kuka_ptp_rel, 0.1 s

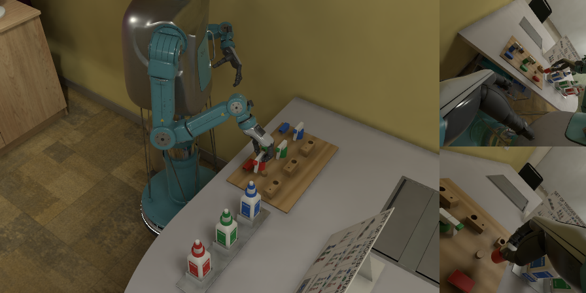R joints -3 15 -5 130 -7 -90 37, 389 -290 140, 0 0 -100, 89 -46 0, 10, tips 15 33 124, 21 57 125, 4 58 125. L joints -35 12 15 134 76 -82 35, 190 133 183, -32 -92 -22, -80 14 58, 96, tips 15 12 123, 21 -106 124, 4 -106 125. Torso joints 367. Base. Camera 428 -1448 1281, -12 71 -69, 99 16 -1

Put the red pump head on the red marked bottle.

R: PTP_REL {A1 -1.88, A2 2.12, A3 4.25, A4 2.00, A5 4.03, A6 -0.29, A7 -1.11}
R: GRIP(0.0)
L: PTP_REL {A1 0.03, A2 0.03, A3 0.04, A4 -0.06, A5 0.07, A6 -0.02, A7 -0.02}
